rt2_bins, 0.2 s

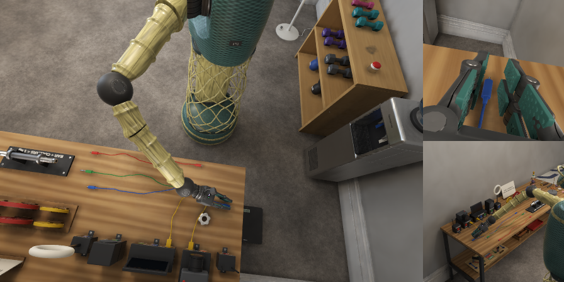R 902 -65 56, 34 84 -42, 93 -37 0, 24. Base. Camera 963 -250 1055, -36 13 -92, 8 99 11

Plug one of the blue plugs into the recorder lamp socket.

0 128 130 116 128 128 129 203 128 128 128
